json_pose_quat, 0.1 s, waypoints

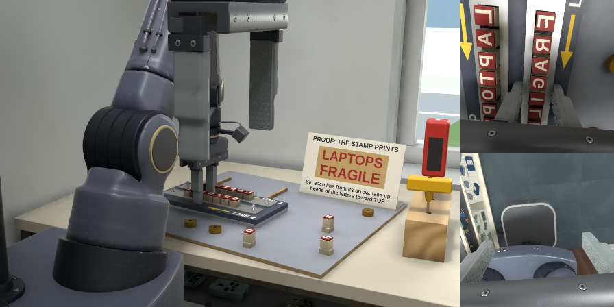R 364 -98 338, 0 0 -100, 0 -100 0, 110. L -10 565 38, 0 0 -100, -15 -99 0, 35. Base. Camera 553 -505 427, -41 88 -24, 90 43 1
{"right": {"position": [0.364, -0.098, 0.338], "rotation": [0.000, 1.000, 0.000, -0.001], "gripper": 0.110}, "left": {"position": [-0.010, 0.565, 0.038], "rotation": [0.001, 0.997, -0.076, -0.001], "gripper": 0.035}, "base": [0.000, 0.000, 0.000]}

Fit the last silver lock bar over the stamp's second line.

{"right": {"position": [0.363, -0.098, 0.338]}, "left": {"position": [-0.010, 0.566, 0.038], "rotation": [0.002, 0.997, -0.075, 0.000], "gripper": 0.043}}
